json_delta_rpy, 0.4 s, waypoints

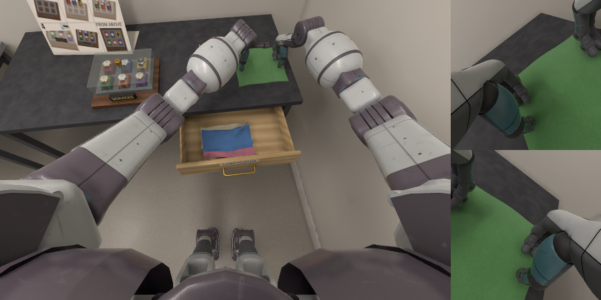R 890 -270 860, 0 0 -100, 98 19 0, 33, tips 20 31 153, 30 83 154, 6 87 154. L 862 -79 860, 0 -1 -100, -100 -4 0, 30, tips 22 -35 152, 30 -83 153, 6 -87 154. Base. Head 0 66. Camera 90 0 1522, 41 0 -91, 0 -100 0

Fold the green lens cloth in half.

{"right": {"position": {"x": 1.2, "y": -0.3, "z": -2.2}, "rotation": {"roll": 0.1, "pitch": -0.1, "yaw": -0.1}, "grip": 0.05, "thumb": {"thumb_x": 2.6, "thumb_y": 18.5, "thumb_z": -3.6}, "index": {"index_x": 0.0, "index_y": -10.0, "index_z": -1.8}, "middle": {"middle_x": -0.1, "middle_y": -7.8, "middle_z": -1.1}}, "left": {"position": {"x": -0.2, "y": 0.4, "z": -2.5}, "rotation": {"roll": -0.1, "pitch": 0.3, "yaw": 0.1}, "grip": 0.05, "thumb": {"thumb_x": 0.8, "thumb_y": -14.7, "thumb_z": -3.1}, "index": {"index_x": 0.0, "index_y": 9.6, "index_z": -1.7}, "middle": {"middle_x": 0.0, "middle_y": 8.0, "middle_z": -1.8}}, "base": {"forward": -0.1, "left": 0.0, "turn_left": 0.0}, "head": {"pan": -0.2, "tilt": 0.0}}
